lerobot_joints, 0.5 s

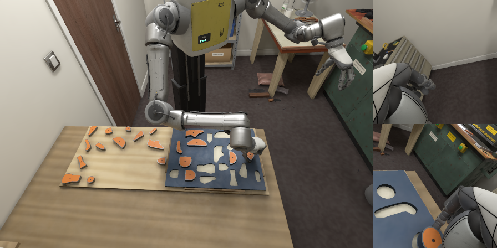R joints 37 33 -45 93 72 -66 -41, 602 -95 937, 0 0 -100, 6 100 0, 22, tips 14 24 134, 16 75 135, 7 48 68, -11 47 60. L joints 22 54 -16 129 40 -91 46, 582 341 1162, 0 0 -100, -100 0 0, 104, tips 9 10 133, 25 -112 135, 6 -113 135, -11 -113 131. Torso joints 915. Base. Camera 892 -568 1737, -58 30 -75, 51 86 -6
{"right_j1.pos": 36.7, "right_j2.pos": 32.8, "right_j3.pos": -44.6, "right_j4.pos": 93.2, "right_j5.pos": 72.1, "right_j6.pos": -66.5, "right_j7.pos": -41.2, "right_grip.pos": 21, "right_thumb_x.pos": 14.3, "right_thumb_y.pos": 24.2, "right_thumb_z.pos": 133.7, "right_index_x.pos": 16.0, "right_index_y.pos": 75.5, "right_index_z.pos": 135.2, "right_middle_x.pos": 7.0, "right_middle_y.pos": 48.4, "right_middle_z.pos": 67.8, "right_ring_x.pos": -11.5, "right_ring_y.pos": 46.6, "right_ring_z.pos": 60.4, "left_j1.pos": 22.5, "left_j2.pos": 54.0, "left_j3.pos": -16.5, "left_j4.pos": 129.0, "left_j5.pos": 40.0, "left_j6.pos": -91.1, "left_j7.pos": 45.7, "left_grip.pos": 100, "left_thumb_x.pos": 8.8, "left_thumb_y.pos": 9.9, "left_thumb_z.pos": 133.1, "left_index_x.pos": 24.9, "left_index_y.pos": -112.5, "left_index_z.pos": 134.8, "left_middle_x.pos": 6.5, "left_middle_y.pos": -112.5, "left_middle_z.pos": 135.3, "left_ring_x.pos": -11.4, "left_ring_y.pos": -113.3, "left_ring_z.pos": 131.3, "t1.pos": 915.5, "forward.pos": 0.0, "left.pos": 0.0, "turn_left.pos": 0.0}

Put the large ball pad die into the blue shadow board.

{"right_j1.pos": 36.5, "right_j2.pos": 32.5, "right_j3.pos": -44.8, "right_j4.pos": 92.5, "right_j5.pos": 71.9, "right_j6.pos": -66.0, "right_j7.pos": -41.7, "right_grip.pos": 6, "right_thumb_x.pos": 12.3, "right_thumb_y.pos": 33.2, "right_thumb_z.pos": 132.6, "right_index_x.pos": 17.6, "right_index_y.pos": 67.7, "right_index_z.pos": 133.7, "right_middle_x.pos": 7.0, "right_middle_y.pos": 48.3, "right_middle_z.pos": 68.5, "right_ring_x.pos": -11.5, "right_ring_y.pos": 46.7, "right_ring_z.pos": 60.4, "left_j1.pos": 22.5, "left_j2.pos": 54.0, "left_j3.pos": -16.5, "left_j4.pos": 129.0, "left_j5.pos": 40.0, "left_j6.pos": -91.1, "left_j7.pos": 45.7, "left_grip.pos": 100, "left_thumb_x.pos": 8.8, "left_thumb_y.pos": 9.9, "left_thumb_z.pos": 133.1, "left_index_x.pos": 24.9, "left_index_y.pos": -112.5, "left_index_z.pos": 134.8, "left_middle_x.pos": 6.5, "left_middle_y.pos": -112.5, "left_middle_z.pos": 135.3, "left_ring_x.pos": -11.4, "left_ring_y.pos": -113.3, "left_ring_z.pos": 131.3, "t1.pos": 915.5, "forward.pos": 0.0, "left.pos": 0.0, "turn_left.pos": 0.0}
